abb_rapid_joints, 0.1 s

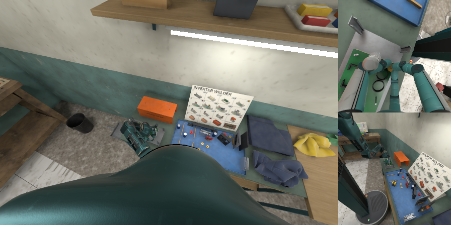R joints -51 15 77 -43 -94 -126, 352 189 44, -15 -40 -90, -97 25 5, 8, tips 0 -18 152, 2 1 146, -14 8 151. Torso joints 791. Base. Camera 97 14 852, 53 10 -84, 19 -98 0
MoveAbsJ [-51.3,14.8,76.6,-43.4,-93.9,-126.4], vmax, fine, tool0;
g_MoveTo 7.5;
Set_thumb [0.0,-17.7,151.5];
Set_index [2.1,1.2,146.3];
Set_middle [-13.9,8.0,151.2];
Set_torso [791.3];
Set_base [0.0,0.0,0.0];

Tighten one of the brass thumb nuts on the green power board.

MoveAbsJ [-52.1,13.5,78.2,-43.7,-91.5,-129.5], vmax, fine, tool0;
g_MoveTo 7.4;
Set_thumb [0.0,-18.9,151.6];
Set_index [2.5,1.6,145.6];
Set_middle [-13.7,7.9,150.1];
Set_base [-0.1,0.0,0.0];
